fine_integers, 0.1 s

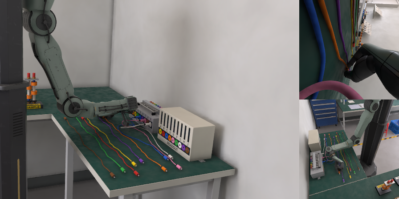R 589 66 14, 60 60 -53, -68 73 5, 1, tips 19 42 148, 21 73 151, 8 53 90, -13 48 80. Base. Camera -918 -1265 663, 80 54 -26, 58 -81 8
58901,6588,1376,-7696,20239,4876,144,1879,4225,14822,2089,7298,15101,778,5260,8960,-1333,4817,7952,0,0,0

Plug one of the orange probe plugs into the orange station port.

58989,6563,1131,-7706,20284,4816,0,2084,5610,14416,2389,5343,14453,778,5209,8618,-1332,4814,7557,-1,0,-1
